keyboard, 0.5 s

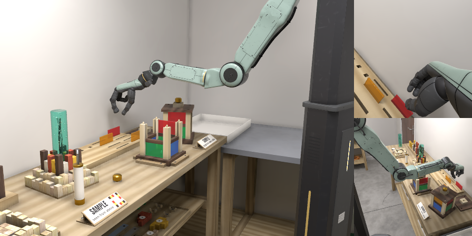R -254 337 1687, -26 97 4, -95 -26 17, 16, tips 19 39 149, 31 74 150, 8 74 150, -13 48 79. Base. Camera 467, 0 21 98, 100 -1 0

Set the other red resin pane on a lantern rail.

> a33 f57 w27 e15 j2 x1
